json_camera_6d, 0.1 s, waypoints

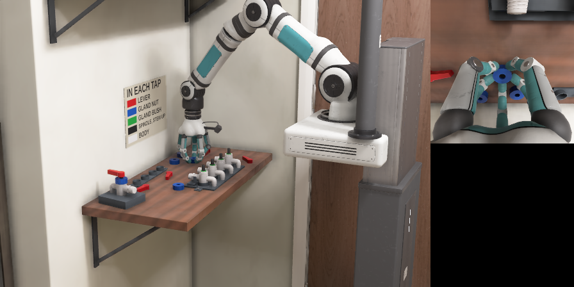R -80 53 2366, 0 97 26, -97 6 -23, 30, tips 0 -23 147, 23 -8 146, 14 19 147, -13 19 147, -22 -7 147. Base. Camera 666, 0 -97 -25
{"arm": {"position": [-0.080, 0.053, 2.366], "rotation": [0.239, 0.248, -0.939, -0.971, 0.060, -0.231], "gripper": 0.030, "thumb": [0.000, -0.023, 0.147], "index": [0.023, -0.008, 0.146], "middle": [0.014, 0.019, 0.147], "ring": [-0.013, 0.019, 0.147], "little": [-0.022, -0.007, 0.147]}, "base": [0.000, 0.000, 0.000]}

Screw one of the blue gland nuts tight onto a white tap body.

{"arm": {"position": [-0.076, 0.024, 2.356], "rotation": [0.450, 0.228, -0.864, -0.893, 0.115, -0.435], "gripper": 0.015, "thumb": [0.000, -0.011, 0.141], "index": [0.006, -0.002, 0.137], "middle": [0.002, 0.003, 0.137], "ring": [-0.003, 0.004, 0.137], "little": [-0.004, -0.001, 0.137]}, "base": [0.000, 0.000, 0.001]}
